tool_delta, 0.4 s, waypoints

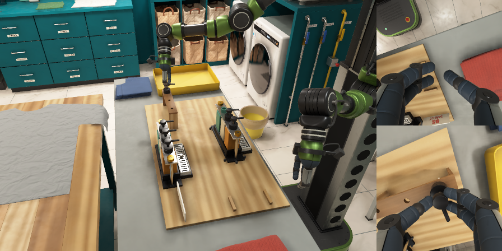R -115 680 1284, 0 100 0, 5 0 100, 15, tips 0 -17 145, 12 15 146, -12 15 147. L 315 635 602, 0 100 4, -21 4 -98, 13, tips 0 15 146, 12 -15 147, -12 -15 146. Base. Camera 835, -1 59 81, 100 1 0

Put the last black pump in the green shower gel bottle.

R489492421500500500486t500507497i500495499m500493498 L500500500t500500500i500500500m500500501
